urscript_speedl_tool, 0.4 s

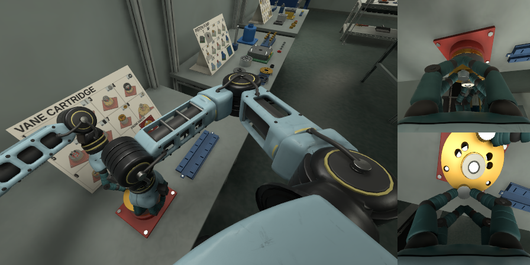R -122 460 139, 0 100 0, 20 0 98, 17, tips 19 -16 130, 19 17 130, -19 6 130, -19 -4 131. L -228 470 200, 34 88 -33, 70 0 71, 0, tips 19 3 130, 19 -7 131, -19 -17 130, -19 17 131. Base. Camera 574, 0 76 65, 100 0 0

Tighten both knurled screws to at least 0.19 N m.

speedl(in_tool([0.000, 0.000, 0.000, 0.00, 0.00, 0.00]), a=5) # right
rq_move(249) # right
set_thumb([0.000, 0.000, 0.000]) # right
set_index([0.000, 0.000, 0.000]) # right
set_middle([0.000, 0.000, 0.000]) # right
set_ring([0.000, 0.000, 0.000]) # right
speedl(in_tool([0.000, 0.012, 0.001, 0.28, 0.01, 0.55]), a=5) # left
rq_move(255) # left
set_thumb([0.000, 0.000, 0.000]) # left
set_index([0.000, 0.000, 0.000]) # left
set_middle([0.000, 0.000, 0.000]) # left
set_ring([0.000, 0.000, 0.000]) # left
set_base([0.000, 0.000, 0.000])
